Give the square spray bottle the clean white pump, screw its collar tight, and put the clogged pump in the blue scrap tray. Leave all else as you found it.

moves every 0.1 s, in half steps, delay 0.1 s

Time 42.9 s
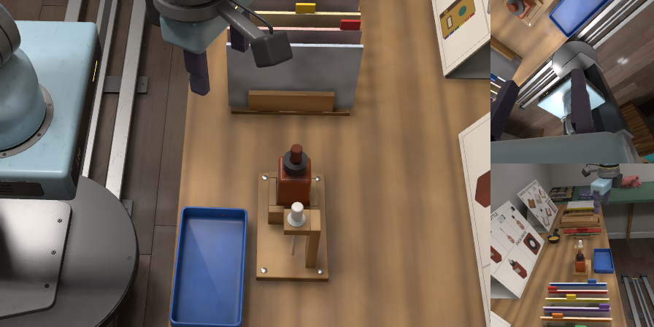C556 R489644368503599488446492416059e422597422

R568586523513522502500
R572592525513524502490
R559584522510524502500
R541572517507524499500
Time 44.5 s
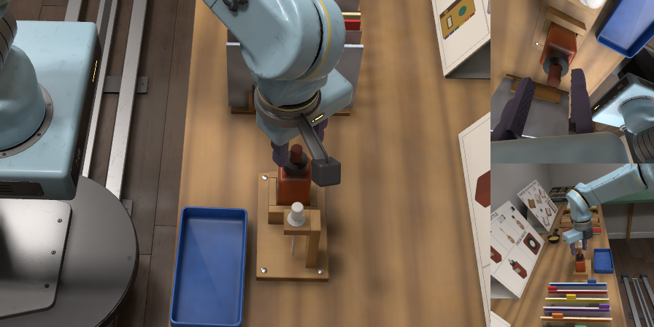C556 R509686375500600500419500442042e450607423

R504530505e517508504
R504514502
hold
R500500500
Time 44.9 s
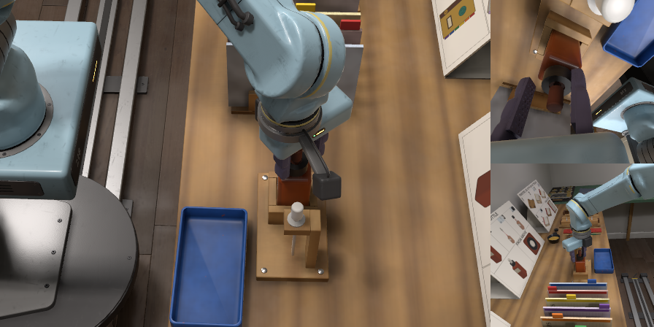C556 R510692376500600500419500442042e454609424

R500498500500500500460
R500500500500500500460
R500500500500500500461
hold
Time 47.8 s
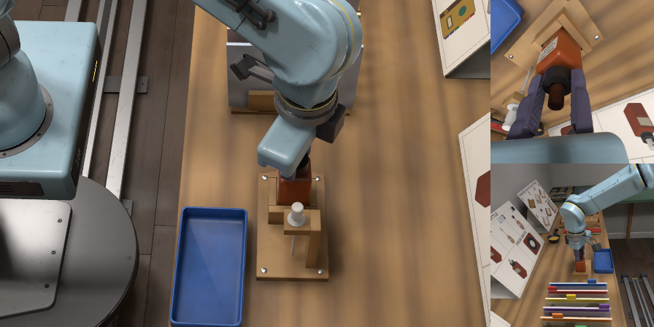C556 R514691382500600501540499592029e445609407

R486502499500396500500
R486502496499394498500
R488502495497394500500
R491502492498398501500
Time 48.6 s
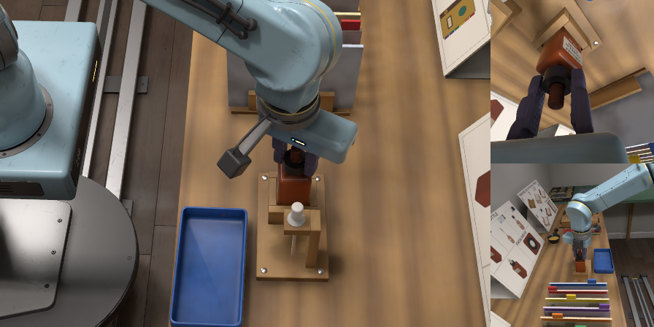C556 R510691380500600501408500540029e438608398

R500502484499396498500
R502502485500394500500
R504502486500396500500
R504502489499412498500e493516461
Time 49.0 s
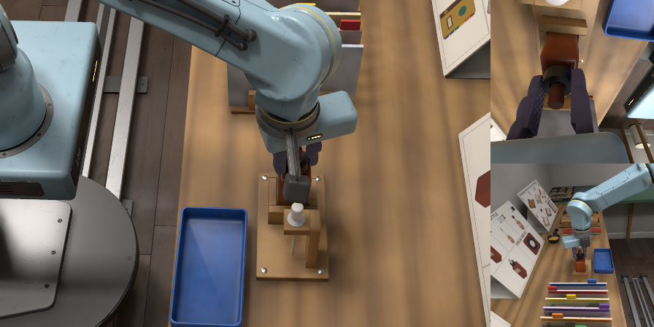C556 R510691377500600500407500462029e436610392

R505502490499434498510e494516466
R503502495500462500509
hold
R500500500500498500500
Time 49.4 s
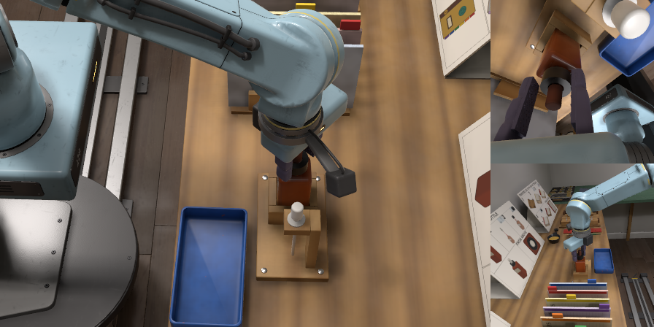C556 R511691376500600500431500427038e435613386

hold
hold
R494500500500526500500
R489500502500554500500
R489498509500578500500
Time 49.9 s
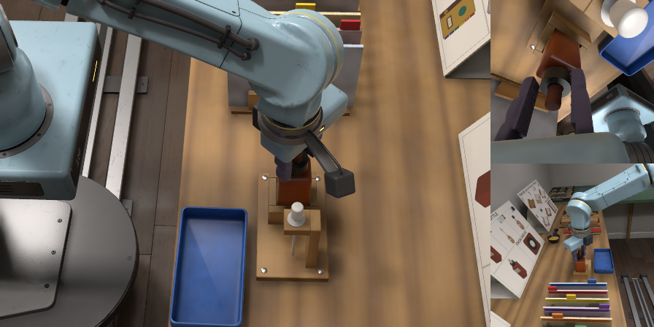C556 R510692375500600500426500433038e435613387

R493500514500594500500
R496500517500600500500
R499500517500604500500
R503500516500602500500
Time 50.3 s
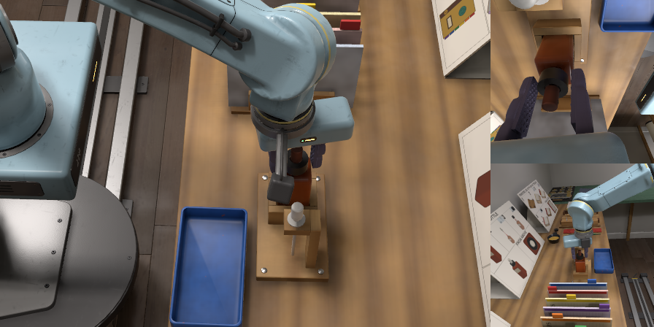C556 R508691378500600500400500494038e435609394

R506500516500602500500
R510500515500600500500
R512500514500602500500
R514500509500602500500e514500517
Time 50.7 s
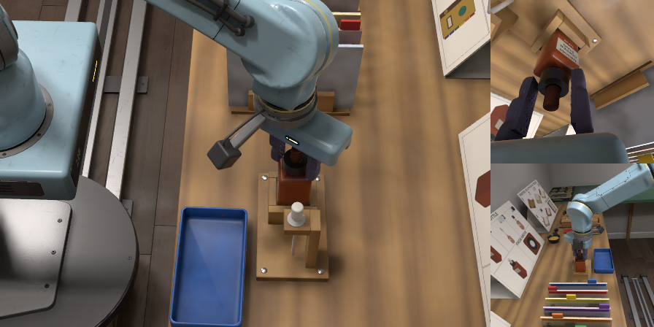C556 R509691381500600500424500565038e438608400

R514500507500602500500e516502512
R517500504500604500500e519502515
R518500503500606500500e520504517
R517500498500606500500
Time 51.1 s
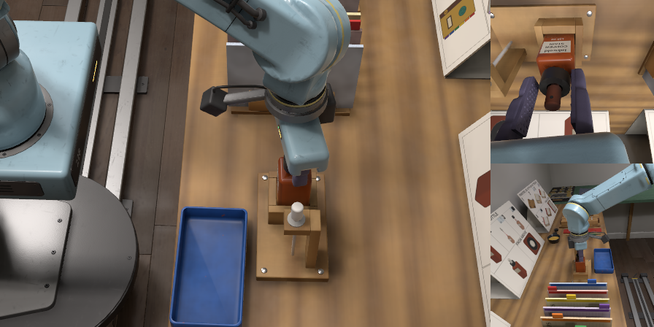C556 R513691383500600500493500600038e442608404

R516500494500606500500
R516500491500604500500
R512500487500608500500
R510500484500612500500
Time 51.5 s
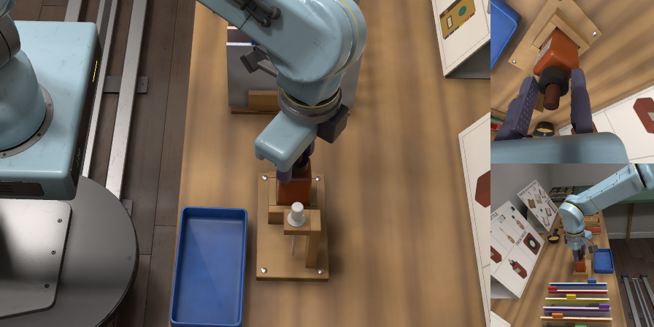C556 R516691382500600500567500574038e446609407

R505500485500614500500
R504502483500612500500
R498500483499612498500
R494500481499610498500e506500510
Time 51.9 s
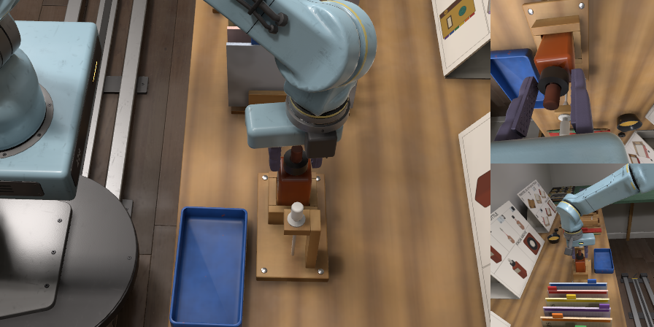C556 R518691378500600500600500497038e450610411

R491498484500610500500e505500509
R490500485500614500500e506500513
R486500491499614498500
R482500492500612497500
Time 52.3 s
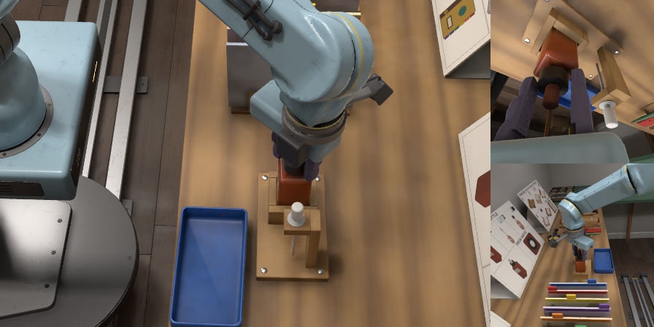C556 R516691375499600500563500423038e452610413

R482500495500610497500
R482500500500608500500
R484500506500606500500
R485500508500606500500
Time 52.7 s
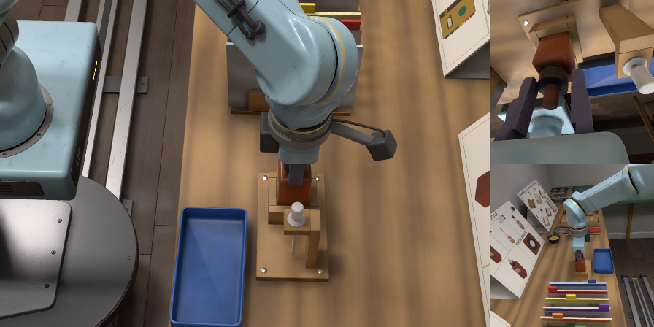C556 R512691373500600500485500401038e453610419

R489498509499594498500
R495500512499574498462
R499500511500546500500e510504523
R501500504500520500500e509504513
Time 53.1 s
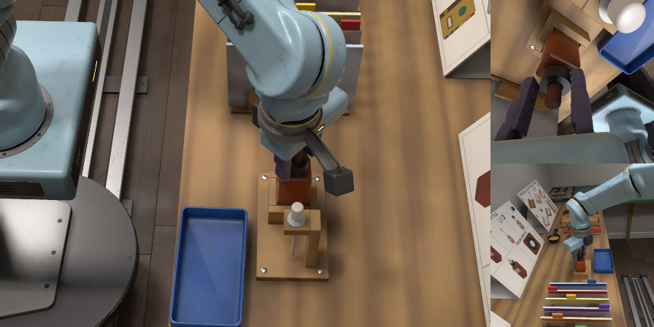C556 R510691376500600500424500435036e454609425

hold
hold
R502500499500482500500e505504503
R503500495500458500500
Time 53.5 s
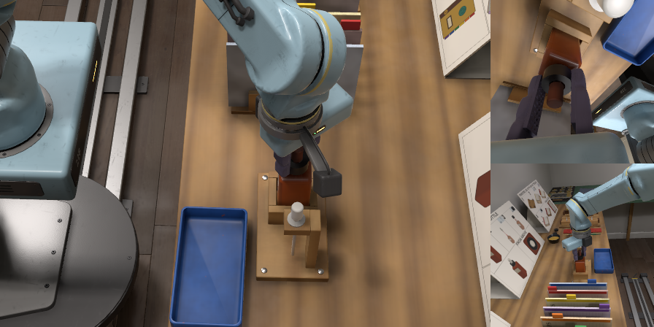C556 R510691376500600500419500442029e455610427

R508500493500432500500
R510500494500408500500
R513500494501396502500
R514500495501390502500
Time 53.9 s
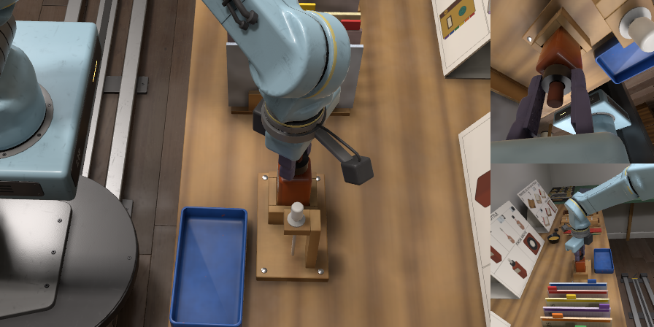C556 R511691375500600500455500410029e455610424

R516500500500390500500
R514500504500392500500
R512500505500390500500
R512502508501390502500
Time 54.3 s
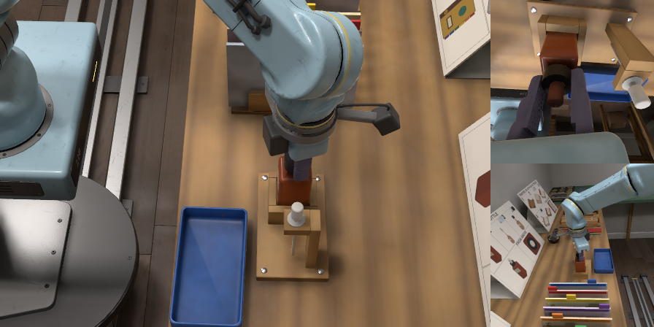C556 R514691375500600500537500407029e453610419

R509502511501390502500
R508502512500392500500
R503502513500392500500
R502502514498392501500
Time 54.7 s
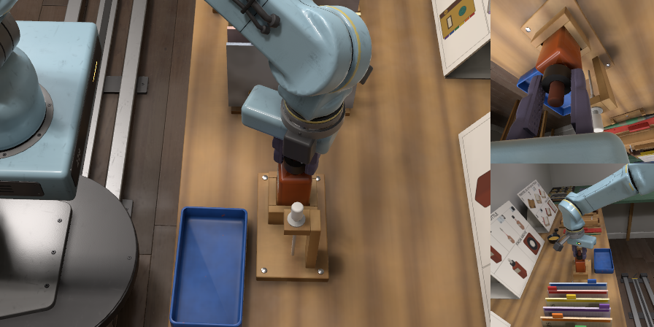C556 R516691377501600500594500465029e451610414

R499502514498390501500
R495502512498392501500
R494502511498390501500
R491502508498392501500
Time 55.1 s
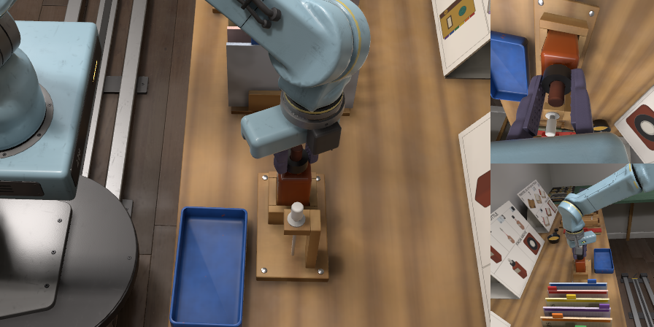C556 R516691380500600500589500546029e448609412

R490502506500394500500
R487502503500394500500
R486502502498394501500
R486502499497394500500
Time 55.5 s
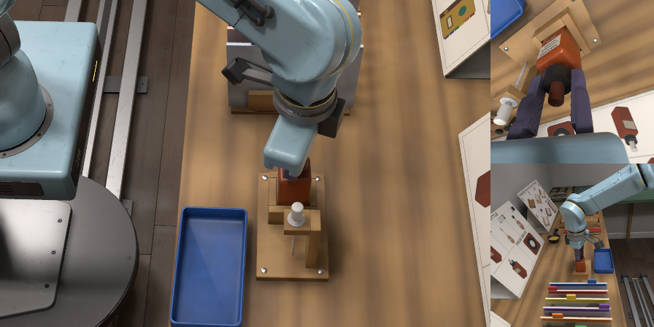C556 R514691382500600501527499596029e445608408

R486502496499396498500
R488502492500396500500e482498476
R489502491498396501500e482500473
R491502489499396498500
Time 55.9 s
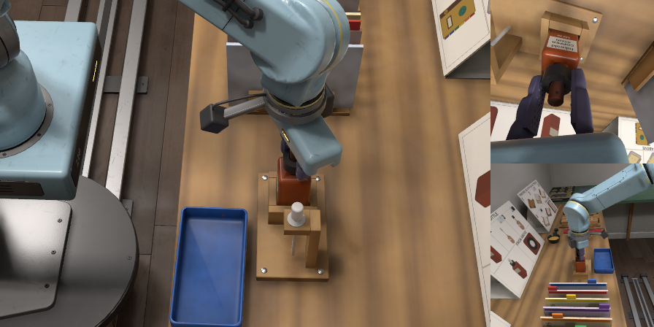C556 R511691382500600501450499586029e441607404

R491502487499394498500
R495502486499398498500
R497502484500396500500
R500502484500396500500
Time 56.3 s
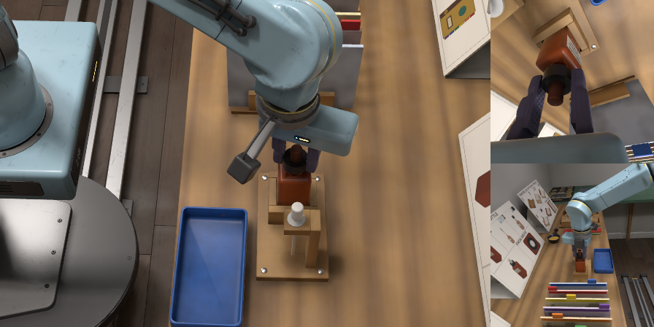C556 R510691379500600500403500525029e438608399

R502502485500396500500
R504502486500402500500e491516463
R505500488500414500500e490514464
R503494492502444499500
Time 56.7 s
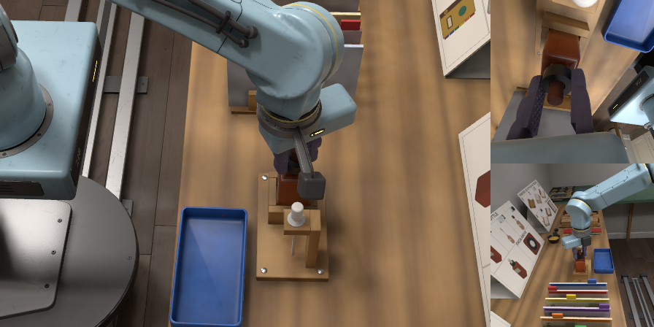C556 R510690377499600500414499449029e436610392

R503488497500474500500
R500490500500490500500
hold
hold
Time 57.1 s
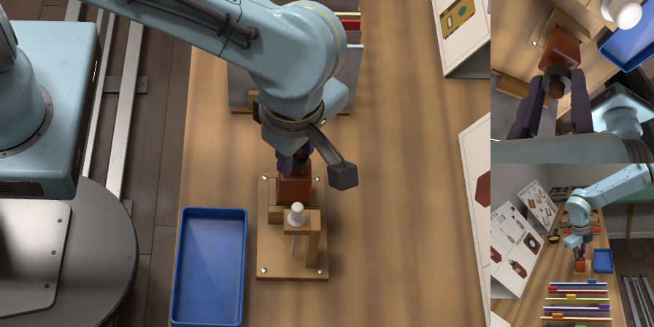C556 R510689376500600500431500427029e435611390

hold
R500484500500506500500
R497464503500514500500
R485444510500532500500
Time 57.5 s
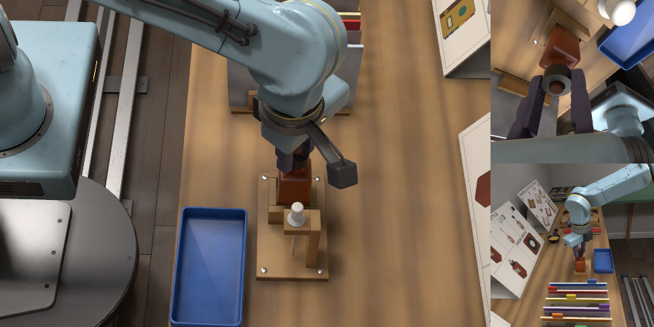C556 R510686376500600500429500429029e435611390

R468438518500554500500
R441460533500576500500
R420490546500594500500
R417512548500600500500
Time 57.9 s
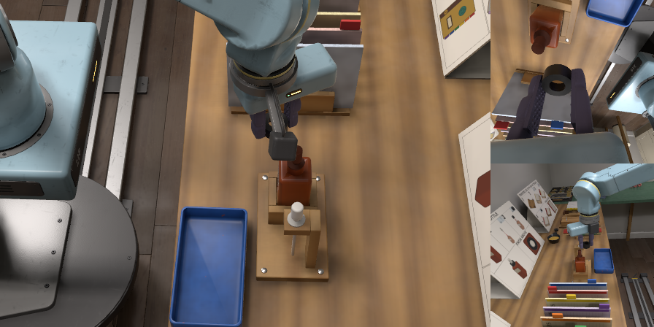C556 R501677381500600500405500469029e428604401

R426524546501602502500
R448544538501596502500
R473568526500588500500e507498523
R489588518500582500500e531506508
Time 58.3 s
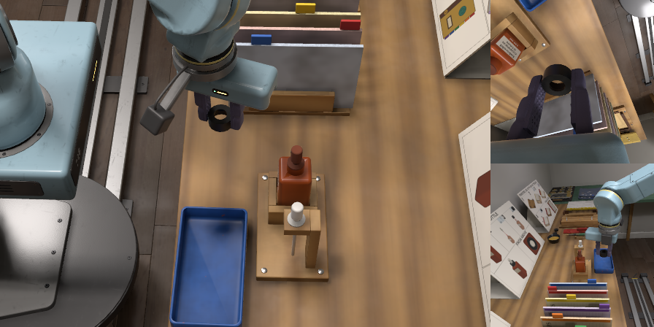C556 R487684390500600500410500543029e419598416

R501596513500578500500e550512496
R507600508500576500500e562516489
R508596503500568500500e565522483
R507586502500558500500e558524481
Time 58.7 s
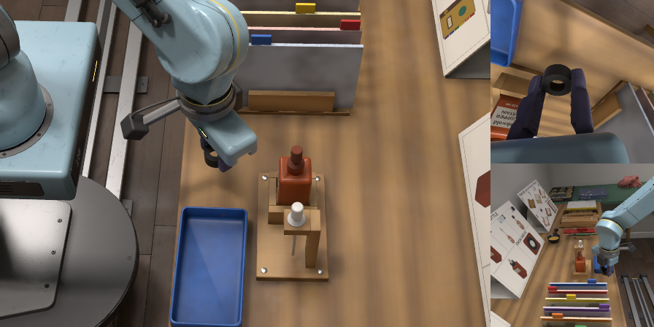C556 R487706392500600501448499586029e429600416

R504562502499538498500e542518484
R501536502497516500510e525510489
R500516503500504500509e510506494
hold
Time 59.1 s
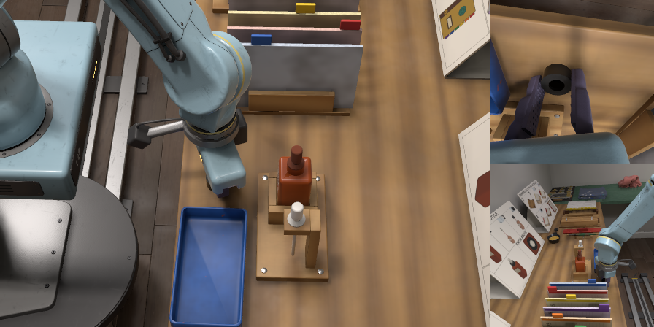C556 R487717393500600500470500595034e439604412

hold
hold
hold
R497484503500494500500
R497464503497484500497
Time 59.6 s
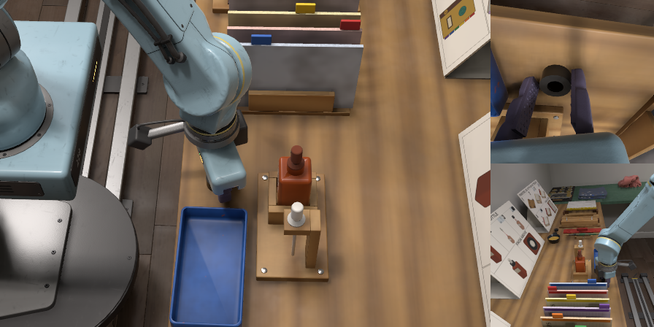C556 R487717393500600501469500595038e439604412

R497438500493458495500
R500418494488430492495
R501410489482416492500
R504416486479414491497
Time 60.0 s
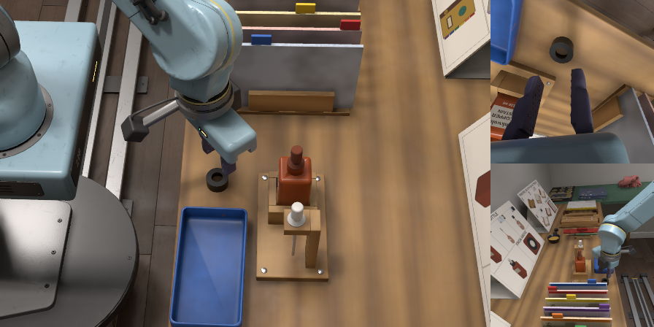C556 R487702392505600494435508576032e429600417

R508424485476414494500
R515426481472410495500
R526436478469408498500
R540450470464404502500
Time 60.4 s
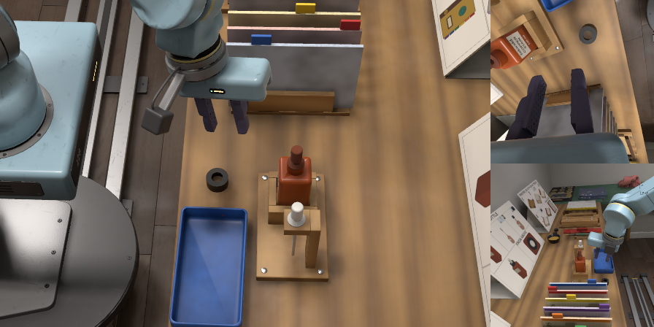C556 R490686389518597483404521516029e417596425

R558468463460402506500
R572492458458408510500
R571504462461422510500
R556506473473442508500
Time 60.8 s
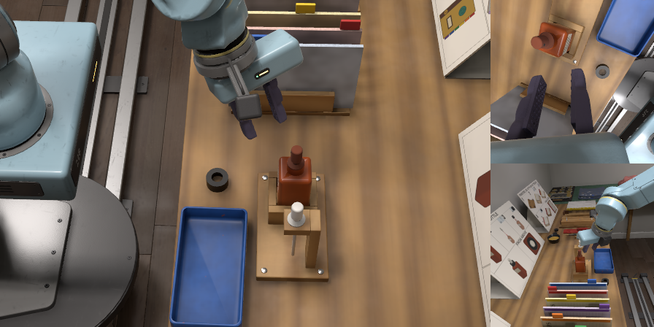C556 R503680381529591471418509444029e420597423

R532502485483468504500
R515500493493486501500
hold
R497500500500500500500
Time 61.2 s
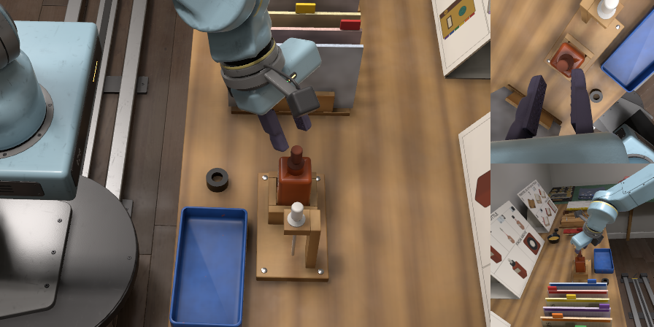C556 R509681378533589469432500427029e425599419

hold
hold
R506516495
R513530491
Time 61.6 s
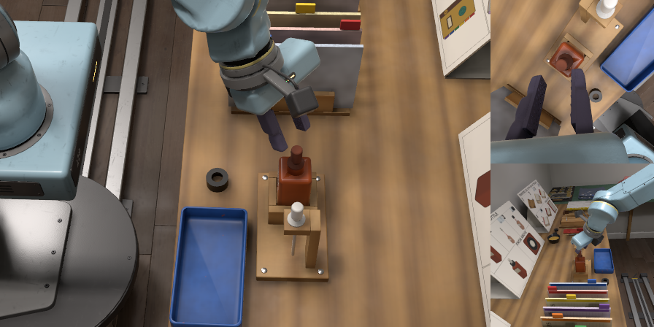C556 R509681377533589469432500427029e425599419

R516532491
R514526495
R510516499
hold
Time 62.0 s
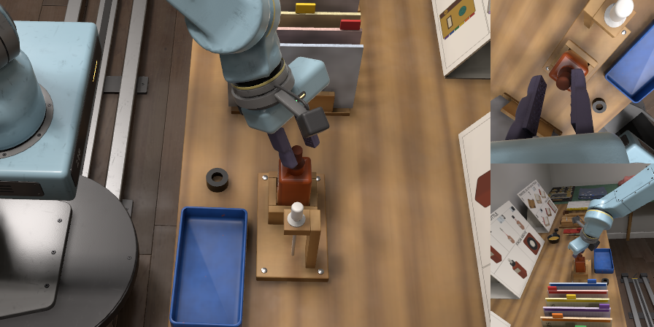C556 R513688376533589469432500427029e430600415

hold
R499500498500500500471
hold
hold
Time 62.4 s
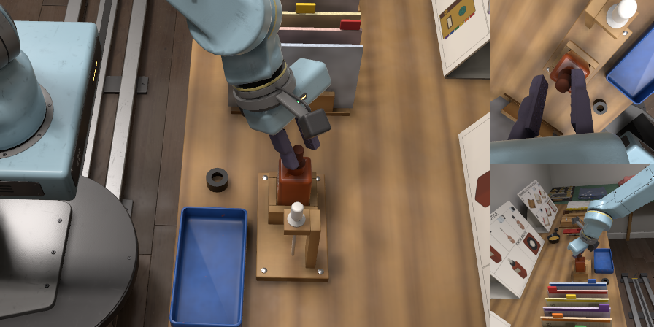C556 R513688376533589469432500427023e430601415

hold
hold
hold
hold
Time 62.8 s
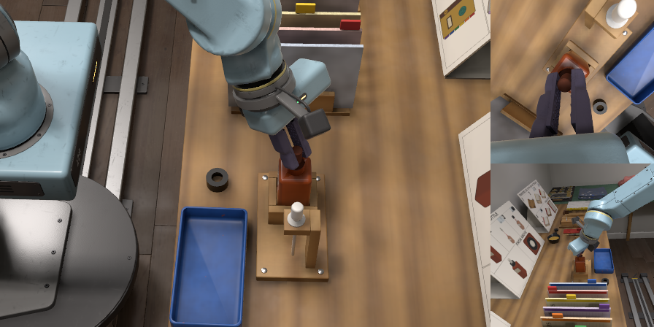C556 R513688376533589469432500427012e430601415

hold
R500482500
R500460500
R500434500
R500414500
